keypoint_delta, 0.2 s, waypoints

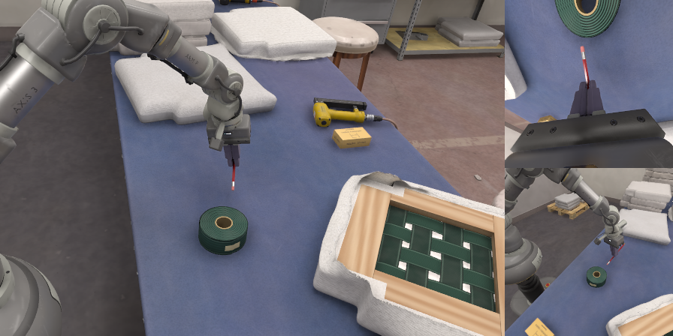R 25 654 886, 18 97 15, -98 17 6, 5. Camera 799, 7 61 79, 99 -11 0

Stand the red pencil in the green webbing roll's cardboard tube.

R471508397535461575547460586
